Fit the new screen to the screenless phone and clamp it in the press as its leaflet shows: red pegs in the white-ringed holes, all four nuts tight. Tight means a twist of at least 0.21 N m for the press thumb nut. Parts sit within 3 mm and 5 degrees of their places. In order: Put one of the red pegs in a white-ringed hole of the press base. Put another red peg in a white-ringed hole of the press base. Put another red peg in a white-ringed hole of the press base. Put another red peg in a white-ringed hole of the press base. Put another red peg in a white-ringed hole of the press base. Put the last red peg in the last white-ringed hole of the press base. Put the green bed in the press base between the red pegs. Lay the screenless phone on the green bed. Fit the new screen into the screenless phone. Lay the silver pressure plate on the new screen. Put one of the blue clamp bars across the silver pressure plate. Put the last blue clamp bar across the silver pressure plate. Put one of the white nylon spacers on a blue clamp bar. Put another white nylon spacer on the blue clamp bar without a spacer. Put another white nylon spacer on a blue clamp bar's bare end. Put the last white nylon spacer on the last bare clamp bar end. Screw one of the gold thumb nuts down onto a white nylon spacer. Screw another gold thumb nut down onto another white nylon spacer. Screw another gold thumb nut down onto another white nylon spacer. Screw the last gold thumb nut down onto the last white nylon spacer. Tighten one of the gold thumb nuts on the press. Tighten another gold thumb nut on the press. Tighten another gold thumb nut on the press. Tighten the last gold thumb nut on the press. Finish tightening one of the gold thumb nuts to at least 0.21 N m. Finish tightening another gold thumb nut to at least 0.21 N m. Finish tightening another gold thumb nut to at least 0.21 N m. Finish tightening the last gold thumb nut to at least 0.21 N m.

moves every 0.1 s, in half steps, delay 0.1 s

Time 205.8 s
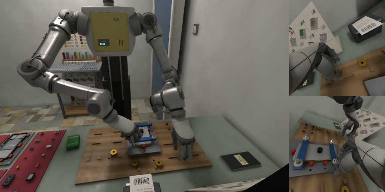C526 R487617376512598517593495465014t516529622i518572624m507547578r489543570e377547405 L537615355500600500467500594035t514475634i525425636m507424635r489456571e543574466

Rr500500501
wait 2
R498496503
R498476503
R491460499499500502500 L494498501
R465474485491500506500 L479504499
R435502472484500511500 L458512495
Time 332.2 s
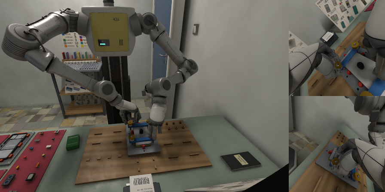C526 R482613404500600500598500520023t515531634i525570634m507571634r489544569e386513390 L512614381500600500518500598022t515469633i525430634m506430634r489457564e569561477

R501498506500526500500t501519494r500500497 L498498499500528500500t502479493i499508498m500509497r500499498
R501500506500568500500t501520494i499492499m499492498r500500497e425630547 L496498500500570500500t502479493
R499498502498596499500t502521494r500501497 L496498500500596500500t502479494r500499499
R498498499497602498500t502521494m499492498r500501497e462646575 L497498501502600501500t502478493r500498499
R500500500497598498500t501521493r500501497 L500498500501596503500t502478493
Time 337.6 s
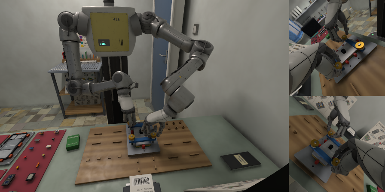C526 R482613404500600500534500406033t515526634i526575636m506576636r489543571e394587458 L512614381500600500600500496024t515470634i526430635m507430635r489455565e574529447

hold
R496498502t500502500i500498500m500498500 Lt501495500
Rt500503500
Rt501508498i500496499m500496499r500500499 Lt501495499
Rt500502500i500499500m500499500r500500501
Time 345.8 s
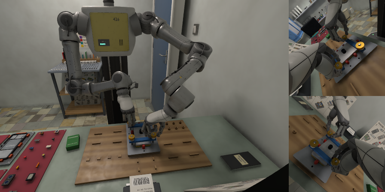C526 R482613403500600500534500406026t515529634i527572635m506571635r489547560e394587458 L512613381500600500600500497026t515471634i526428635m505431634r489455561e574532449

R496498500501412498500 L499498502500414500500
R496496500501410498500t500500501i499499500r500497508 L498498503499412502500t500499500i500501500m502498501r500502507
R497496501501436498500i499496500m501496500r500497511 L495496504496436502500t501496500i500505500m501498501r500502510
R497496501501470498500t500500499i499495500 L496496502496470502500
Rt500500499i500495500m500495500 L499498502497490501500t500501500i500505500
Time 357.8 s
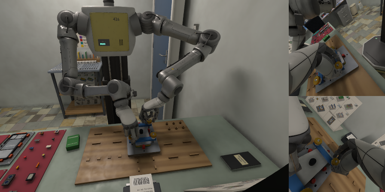C526 R487614376500600500549500413027t515528634i526571636m507572635r489546561e395577437 L508614408500600501599500513026t515470633i526426636m506429634r489453560e587518460

R496498502500456500500t500501500i499501500r500498505 L496500502498456499500t500502501i499502500m501498501r500501502e513550558
R499498502500424500500r500498507 L498500503500424500500t500501500i499503499r500503511
R497496501500410500500r500499506 L497498505499410502500t500495500i499505499m500500501r500503509
R497494501501418498500t501503500i500496500m500499501r500500505e450432418 L498496503497418501500t501488497i499507498m500505498r500501504
R496496500502450497500t501506500i500494500m500496501 L499498502496448500500t502479494i499510497m499510496r500500497
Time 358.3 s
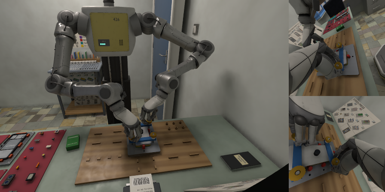C526 R487614376499600499587501451027t515528634i525572636m507572635r489543569e386571426 L508614408500600502579499562025t515470634i525430635m507428635r489457569e589533476

R496498500502480497500i500494500r500500502 L500500500496478500500t503471489i498514495m499513495
R497498501t500500499i500499500m500494500 Lt503472490r500500497
Rt501509498i499494498m500496498 L498498499t503472490i498514496r500499497
Rt502521493i498488496m499491495r500500497 Lt502473490
R499498502500504500500t503529490i498485495m499488494 L498498499498504499500t502472490r500499497
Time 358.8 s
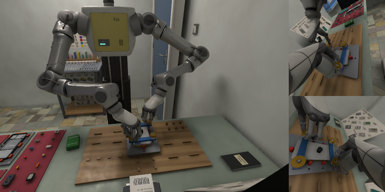C526 R487613376500600500593500465022t515530634i526568636m507569636r489543571e382565419 L508614408500600500568500573020t516468633i526432635m506430634r489456564e586542485

R499498502500516500500t502523493i498488496m500491496r500500497 L498498499500516500500t502472490r500499497
R499498502500528500500t502522493m500491496r500500497 L498498499500526500500t502472490
R499498502500532500500t502525492i497487496m500490496r500500497 L498498499500532500500t502472489r500499498
R499498502500534500500t503528490i497486495m499488495r500500497 L498498499500534500500t502472489r500499499
R497498501500534500500t503531488i497485494m499487494r500501497 L498498499500534500500t502472489
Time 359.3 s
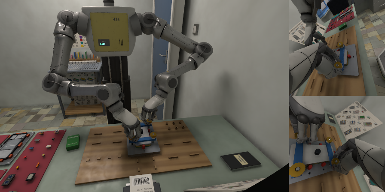C526 R487614376500600500585500447020t515531634i526567636m507568635r489544566e384569424 L508614408500600500581500559020t516468633i526432635m506432634r489454561e588535480

R497498501498534499500t503532487r500501497 L497498501500534500500t502472489
R497498501497534501500t503531488r500501497 L497498501500534500500t502472489i497514495
R497496501499532502500t503531488i497485495r500501497 L497498501500530500500t502473490m501509497
R497496501500524500500t503531488 L497498501500522500500t502473490
R497496501498514499500t503531488r500501499 L497496501501514498500t502473490
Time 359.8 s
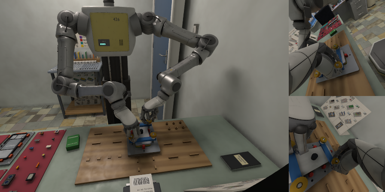C526 R486614376500600500566500425019t516532634i526567635m506568635r489545561e389575432 L508614408500600499594500534020t516467633i525431635m506432634r489454560e589524468

Rt503531488r500501499 Lt502473489i498517494
Rt503531488 Lt502473490
Rt503531488 L495498504500502500500t502473490m500508497
Rt503531488 Lt501473490
Rt503531488 Lt501473490m500507497
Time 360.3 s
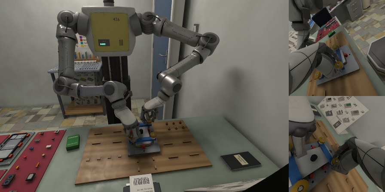C526 R486614376500600500564500423019t515532634i526567635m506568635r489546560e391576433 L508614407500600500595500530019t516467633i527430635m506433634r489454560e589521466

R497498501t502521494i498490497m500491497 Lt501482494i498511497m500505498
Rt500505499i500498499m500498499 Lt500496499i499503499m500501499
Rt500499500i500501500m500501500 Lt500501500i500499500m500499500
hold
Ri499501500m500501500 Li500499500m500499500
Rt500500499 L498498503t500500499i500499500m500499500
Rt500497500i500503500m500503500 Li500498500m500498500
Ri500503500
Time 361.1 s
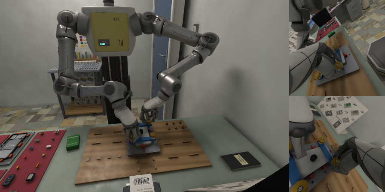C526 R486614376500600500563499422025t515529634i526570636m507570635r489546560e391576434 L508614408500600500595500530025t515470633i526428635m506431634r489454560e589521465

Rt500498500i500503500 Li500499500
Rt500500499r500499504 Lt500501501i499500500m501497501r500501502
Rt500501500r500499506 Lt500499501i499502500m501500501r500503510
Rr500499506 Lt500498500i499503499m501501500r500502507
Rr500499506 Lt500501500i500499500m500499500r500501506
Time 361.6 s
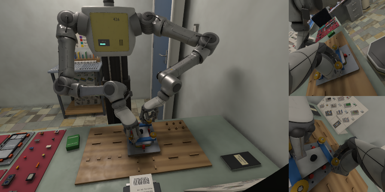C526 R486614376500600500563499422029t515527634i526573636m507573635r489545565e391576434 L508614408500600500595500530026t515471634i526428635m507428635r489456566e589521465

Rt500501500r500499505 Li500499500m500499500r500500504
Rr500499504 Lt500501501
hold
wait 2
Ri499498500 Lt500498500
Rt501504500i499494500m500496500 Lt501495500i500503500m500504500
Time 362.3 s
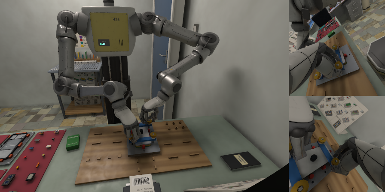C526 R486614376500600500563499422028t515528634i526573636m507573635r489544571e391576434 L508614408500600500595500530028t515471635i526428635m507428635r489456572e589521465

Rt501505500i500494500m500495500 Lt501494500i500504500
Ri500494499m500495500 Lt500499499i500504500m500504500
Rt500499500i500499499m500498500 Lt501491498m500503499r500500499
Rt501509497i499494498m500496498 Lt502480494i499508498m499508497r500500497
Rt502521494i498488497m500491496r500500497 Lt503469488i498513495m499513494
Rt503532488i497483494m499486493 Lt503468488i498514495m499513494r500500497
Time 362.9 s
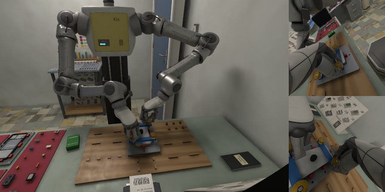C526 R486614376500600500563499422023t515530634i526569636m507569635r489544571e391576433 L508614408500600500595500530022t515468634i526430636m507430635r489456570e589521465

Rt503531488r500500497 Lt503469488i497516495m500513495r500500497
Rt503531488i497484494r500500497 Lt503470488i497516495m500513495r500500497
Rt503531488r500500497 Lt503469488r500500497
Rt503530488r500500497 Lt503469488r500499497
Rt503530488r500501497 Lt503469488r500499497
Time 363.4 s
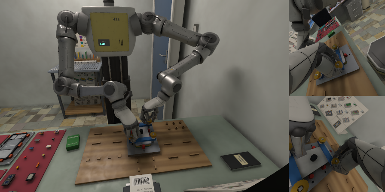C526 R486614376500600500563499423019t515532634i526567635m506568634r489544566e391576434 L508614408500600500595500530020t516467634i526430635m506432635r489456566e589521465

Rt503530488r500501497 Lt503469488r500499497
Rt503530488r500501497 Lt503469488r500499497
R499498502t503530488i497483494 L495500504t503469488m500512495
R499502502t503530488r500501498 L495502504t503469488r500499499
R499504502t503530489m500487495 L495506504t503469488r500499499
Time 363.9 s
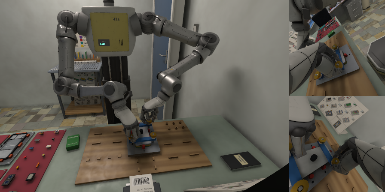C526 R486614376500600500563499423019t515532634i526567635m506568634r489545561e391576434 L508614408500600500595500530020t516467634i526430635m506432635r489455561e589521465

R497506501t503531489r500501499 L495508504t503469488
R497510501t503531488 L495510504t503469488
R497512501t503531488 L497512505t502469488
Rt502531489 L497512505t502469488
Rt502531489 Lt502469488
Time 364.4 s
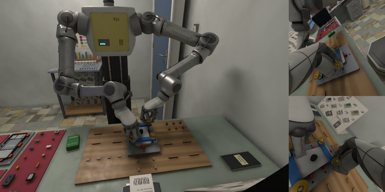C526 R487614376501600499563499423019t515532634i526567635m506567634r489546560e391576434 L508614408500600499595500530019t516467634i526430635m506433634r489454560e588522465

Rt502531489 Lt502469488m500511496
Rt502531488i497484495 L497510505t502469488
Rt502531488 Lt502469488m500510496
R496512502t502531488 L497512505t502469488
R496514502t502531488 L497514505t502469488
R497516501t502531488 L497514505t502469488
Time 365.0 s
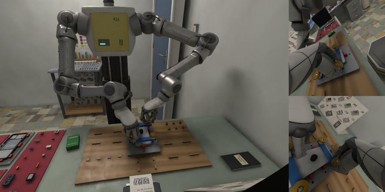C526 R487614376501600499563499423019t515531634i526567636m506567634r489546560e391576434 L508615407500600499595500530019t516467634i526430635m507434634r489454560e588522465

R497518501t502531488 L496516507t502469488
R497518501t502531488m500488495 Lt502469487
Rt502531488 Lt502469488m500507498
Rt502531488i498487495m500490496 Lt502469488
R496508502t502532488 Lt502469487
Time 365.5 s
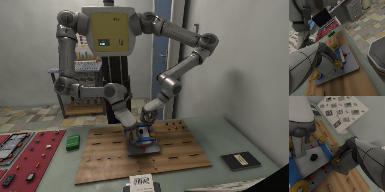C526 R487616376501600499563498423018t515531634i525565635m506565634r489546560e391576434 L508616407499600499595501530017t516467634i525432634m507435634r489454560e588523465

Rt502532487 Lt502469487
R496502502t502532488 Lt502469487
R496494502t502532488 L497506508t502469487
R498490503t501531488 Lt501469488
Rt501531488 Lt501469488
Rt501531488 Lt501469488
Rt501531488 Lt501469488
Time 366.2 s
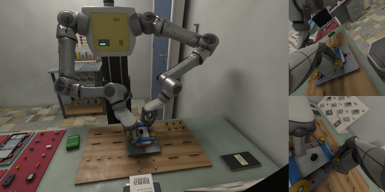C526 R486616376501600499563499422018t516532634i526566635m506566635r489546560e391576434 L508616407499600500595501530017t516466634i525432635m507435634r489454560e588523465

Rt501531488 Lt501469488
Rt501531488 L496506507t501469488
Rt501531488 Lt501469488
Rt501531488 Lt501469487
Rt501531488 Lt501469487
Rt501531488 Lt501469487
Rt500531488 Lt501469487
Rt500531488 Lt501469487
Rt500531488 Lt501469487
Rt500531488 Lt501469487
Rt500531488 Lt501469487
Rt500531488 Lt500469487
Rt500531488 Lt500469487
Rt500531488 Lt500469487
Rt500529489i498486495 Lt500470488i498513496
R497492501t499514496i499493498m500495498 L496502507t500485496i499506499m500503499
R497494501t500499500i499500500m500499500 L496498507t500501500i500500501m500500501
Ri499501500m500501500 L496496507i500499500m500499500
Ri500501500m500501500
R496494502t500501500m500501500 L497496505t500500499i500499499m500499499
R498492503t500500499i500501500m500501500 L497492505t500499499m500500499
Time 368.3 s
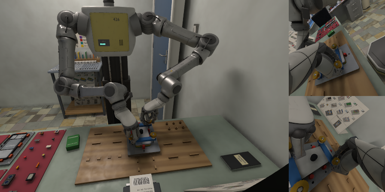C526 R487615376501600499563499422023t515529634i526568636m506568635r489546560e391576434 L508616407500600500595500530022t515469634i526430635m507433635r489454560e588523465

R498484503t500497499i499505499m500505499r500500501 L498482503t500502500i500497500m500497499
R496470502i499506499m500506499r500498505e496484476 L498468503t499507500i500492501m500492500r500502504
R483464504502494501500t500498500i500504500m500504500e477478466 L498462503t498511500i500488501m500488500r500503507
R465470506502486501500t499497501i500505501m501505501r500499506e458482473 L496462502t498511499i500487500m500486500r500502508
R440478512500478500500t499494501i500506501m501507501r500499506e430486484 L497472501t499506500i500493500m500492500r500501506
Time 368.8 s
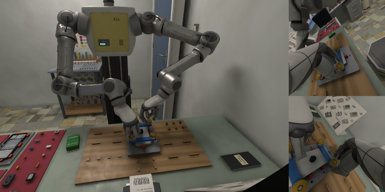C526 R486609377500600500564500423031t515526633i525574635m506574635r489544564e388574430 L508610408500600500595500530037t514476634i526422635m507424635r489456564e589519466

R418482514500468500500t499492500i500509500m501509500 Li500498500r500500504
R404484517502462501500t498490500i500510500m500510500r500499503 Li500501500r500500503
R401484518503462499500t499492500i500509500m500508500r500500502 Li500502500
R401484518503462499500 L499498502
R402484516502460501500
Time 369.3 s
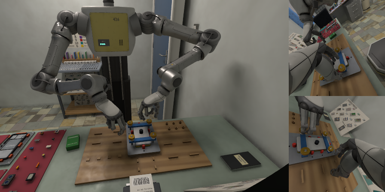C526 R465605380500600499583499444055t513515634i525586636m507586635r489543570e363568427 L508607408500600500595500530051t513482634i526416635m507416635r489457571e590517466

R402484516502460501500m500501500
R402484516503462499500
R415486514503468499500
R436490511503476499500
R462494507503486499500
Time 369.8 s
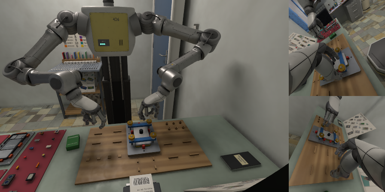C526 R441601384500600499597500475059t512513634i525589636m507589635r489544571e337552427 L508607408500600500595500530050t513482634i526417635m507416635r489457571e590517466

R486496503502494501500
hold
hold
hold
hold
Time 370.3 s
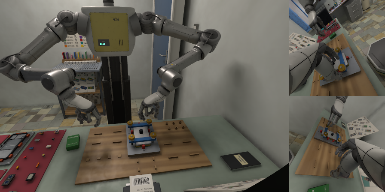C526 R436600384500600500598500482059t512513634i525589636m507589635r489544571e333548427 L508607408500600500595500530050t513482634i526417635m507416635r489457571e590517466

Li500499500
Lt499503501i500495501m500498501r500500502
Lt498512501i500486502m500491502r499501517
Lt497520500i499477500m500481501r498486545
Lt496523498i499478498m500477500r498453556
Lt497517498m500481499r499437540
Li500494499r501447515
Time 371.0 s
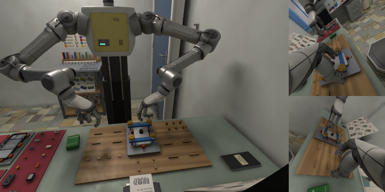C526 R436600384500600500598500481059t512513634i525589636m507589635r489544571e333548427 L508607408500600500595500530089t510501635i525394636m507398636r488443617e590517466

Lr502472501
Lr501488499
L499498502500498500500t501496501i500504501m499502500r500501499
L498500503500492500500t501493501i500508501m499505500r500508499
L497500505500486500500t502490501i500510500m500508500r500511499
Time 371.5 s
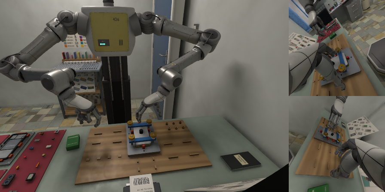C526 R436600384500600500598500481059t512513634i525589636m507589635r489544571e333548427 L508607408500600500595500531104t509509633i525389635m507388636r489389632e590517466

L497500505500484500500t502490500i500510500m500510500r500510500
L497500505500484500500t502490500i500509500m500511500r500510500
L497502505500484500500t502491500i500510500m500511500r500510500
L495500504500484500500t502490500i500510500m500511500r500511500
L495500504498484499500t502490500i500510500m500511500r500511500
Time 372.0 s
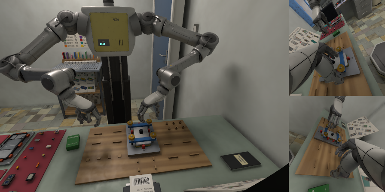C526 R436600385500600500598500481059t512513634i525589636m507589635r489544571e333548427 L507607408500600501590499544074t511494634i525405636m506403636r489406631e591522471

L498500503498484499500t502491500i500510500m500511500r500511500
L498502503499482502500t502491500i500510500m500511500r500505500
L498502503499482502500t501497500i500505500m500505500r500504500
L497500505498484499500t500497500i500503500m500504500
L497500505498484499500t500497500
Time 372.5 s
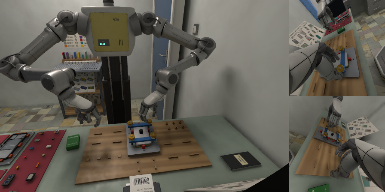C526 R436600385500600500598500481059t512513634i525589636m507589635r489544571e333548427 L507608409500600500582500557045t514480634i525420636m506419636r489419631e590529477

L497502505500484500500t500496499i500504499m500502499
L498500503500484500500t500499500i500501500m500501500
L498500503498484499500t500498500i500501500m500501500
L497500505498484499500t500500501i500499500
L497502505500482500500i500499500
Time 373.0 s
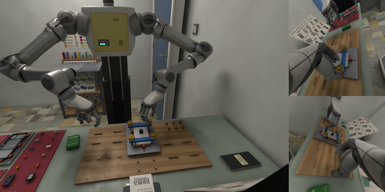C526 R436600384500600500598500481059t512513634i525589636m507589635r489544571e333548427 L506608409500600500573500569040t514478634i525422636m506421635r489420631e589536482

L496502502500484500500
L498508503
L499512502
L499516502
L499516502
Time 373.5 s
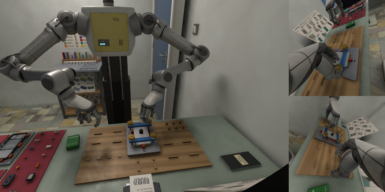C526 R436600385500600500598500481059t512513634i525589636m507589635r489544571e333548427 L506610410500600500565500576040t514477635i525421636m506422635r489420631e587541486

L499514502
L499510502
L499506502
L499504502
hold
